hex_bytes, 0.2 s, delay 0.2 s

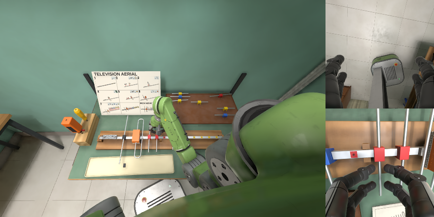R -33 708 338, -14 99 0, -99 -14 0, 14, tips 19 -15 146, 18 15 146, -18 15 146, -18 -15 147. L -484 636 -311, 0 100 0, -15 0 99, 126, tips 18 74 147, 18 -74 147, -18 -74 147, -18 74 147. Base. Head -25 55. Camera 770, 0 82 57, 100 0 0

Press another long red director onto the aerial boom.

7F78127D1800800800E2E800800800800800800800800800800800800800800800800800800000800800800800800800800800800800800800800800800800800
